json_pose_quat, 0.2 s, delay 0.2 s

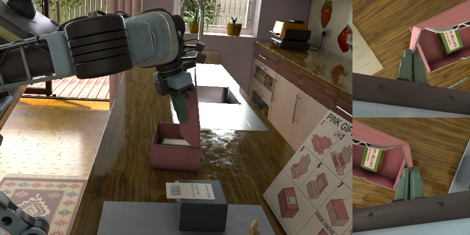R 547 -134 955, 31 4 -95, 39 -92 9, 2. L 593 88 954, 27 -16 -95, -74 -67 -9, 2. Base. Camera 373 -1066 1270, 16 93 -32, 99 -15 7
{"right": {"position": [0.547, -0.134, 0.955], "rotation": [0.015, 0.966, 0.203, 0.159], "gripper": 0.002}, "left": {"position": [0.593, 0.088, 0.954], "rotation": [0.020, 0.900, -0.405, 0.158], "gripper": 0.002}, "base": [0.000, 0.000, 0.000]}

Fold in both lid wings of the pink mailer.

{"right": {"position": [0.543, -0.119, 0.953], "rotation": [0.017, 0.983, 0.047, 0.174], "gripper": 0.000}, "left": {"position": [0.582, 0.076, 0.952], "rotation": [0.020, 0.953, -0.254, 0.166], "gripper": 0.000}}
